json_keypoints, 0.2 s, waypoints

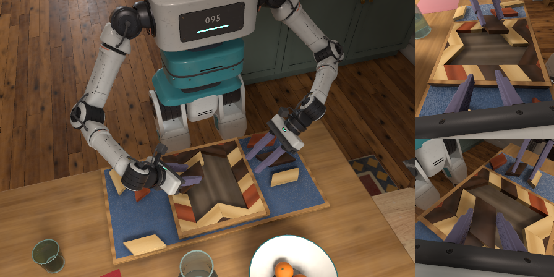R 389 -165 87, -30 67 -68, 91 42 0, 53. L 414 47 79, 6 -74 -67, -100 -9 1, 49. Base. Camera 1094 -352 1105, -62 22 -76, 34 94 -1
{"right": {"points": [425.7, -245.1, 168.2, 355.7, -179.9, 86.9, 422.6, -149.4, 87.1]}, "left": {"points": [407.0, 135.9, 158.4, 379.5, 43.4, 79.1, 448.2, 49.6, 78.0]}, "base": [0.0, 0.0, 0.000]}

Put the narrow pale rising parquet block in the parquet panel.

{"right": {"points": [417.9, -224.5, 156.2, 350.8, -158.9, 74.9, 408.0, -131.1, 75.1]}, "left": {"points": [436.7, 181.0, 155.3, 401.8, 88.9, 78.6, 470.8, 89.0, 78.0]}}
